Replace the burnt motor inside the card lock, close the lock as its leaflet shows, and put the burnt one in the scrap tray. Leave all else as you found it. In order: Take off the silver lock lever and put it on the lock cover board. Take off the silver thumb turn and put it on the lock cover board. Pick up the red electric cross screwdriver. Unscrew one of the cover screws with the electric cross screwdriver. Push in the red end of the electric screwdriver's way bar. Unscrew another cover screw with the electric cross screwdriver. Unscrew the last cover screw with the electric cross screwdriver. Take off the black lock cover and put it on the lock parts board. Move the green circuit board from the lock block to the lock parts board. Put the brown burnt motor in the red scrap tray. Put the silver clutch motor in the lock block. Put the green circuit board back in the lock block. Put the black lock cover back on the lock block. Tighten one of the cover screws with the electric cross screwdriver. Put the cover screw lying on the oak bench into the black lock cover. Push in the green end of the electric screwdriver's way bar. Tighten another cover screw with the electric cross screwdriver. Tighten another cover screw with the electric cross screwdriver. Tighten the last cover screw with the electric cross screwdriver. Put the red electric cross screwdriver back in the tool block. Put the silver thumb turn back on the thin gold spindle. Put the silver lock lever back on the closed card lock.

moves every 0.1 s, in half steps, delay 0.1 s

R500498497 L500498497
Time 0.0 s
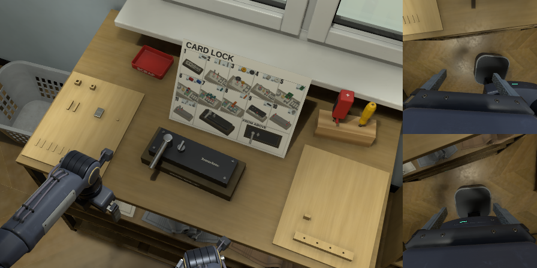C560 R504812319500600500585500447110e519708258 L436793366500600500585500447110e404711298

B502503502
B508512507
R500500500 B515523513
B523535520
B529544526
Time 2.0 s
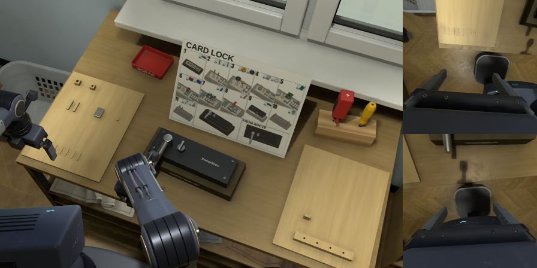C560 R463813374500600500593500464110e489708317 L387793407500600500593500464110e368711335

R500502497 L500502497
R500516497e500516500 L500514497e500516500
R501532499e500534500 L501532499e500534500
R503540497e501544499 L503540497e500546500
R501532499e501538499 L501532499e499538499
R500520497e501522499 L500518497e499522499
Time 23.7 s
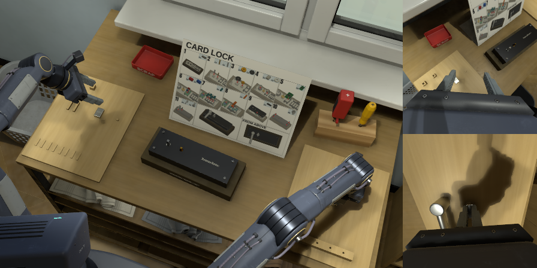C560 R609845391500600500593500463013e550761345 L424797460552582523541500409066e377726372

hold
hold
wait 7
R497498500
hold
hold
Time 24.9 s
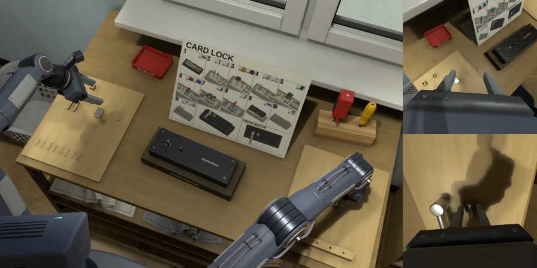C560 R609845392500600500593500463030e550761345 L424797460552582523541500409066e377726372

hold
R499488499
R499474499
R499446504503500500500
R500430511508500497540
R502428533520498494540
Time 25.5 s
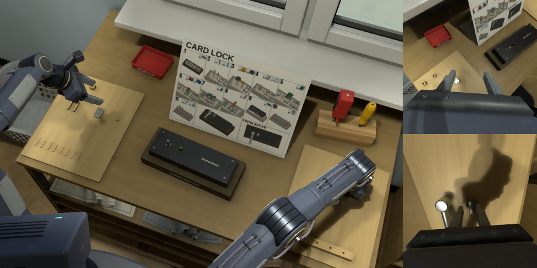C560 R609838392500600501593500463030e550759344 L424797460552582523541500409066e377726372

R500444548528496491540
R503458559535494490538
R503464562538494487500
R505468561538496487500
R503468559537496488500
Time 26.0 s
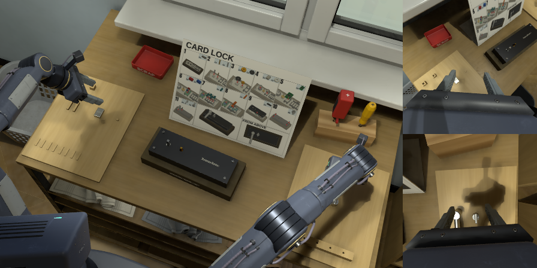C560 R609826406508596528595501467075e548751339 L424797460552582523541500409066e377726372

R503466559537496488500
R502466558537496488500
R502464558537494488500e504494487
R503464557537494488500
R502464558537494488500
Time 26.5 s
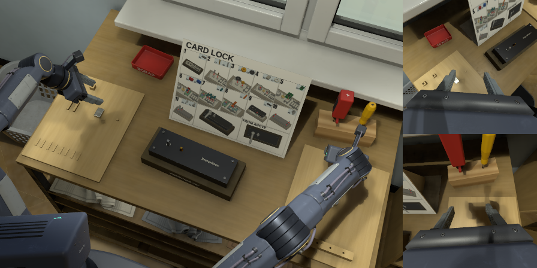C560 R610818421515581557596502472074e548748335 L424797460552582523541500409066e377726372

R502464558537496488500
R502464558537496488500
R502466555537496488500
R502468549535496490500
R500470540528496491500
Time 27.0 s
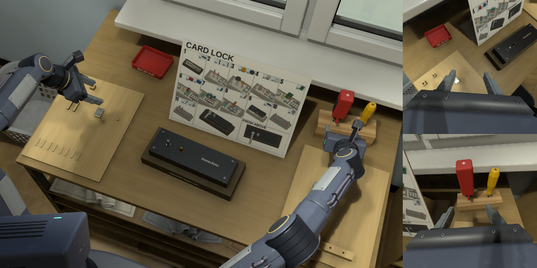C560 R611809436519557580597501476074e553750331 L424797460552582523541500409066e377726372

R500476528520496494500
R499486516511498497500
R501494504506500497500
hold
hold
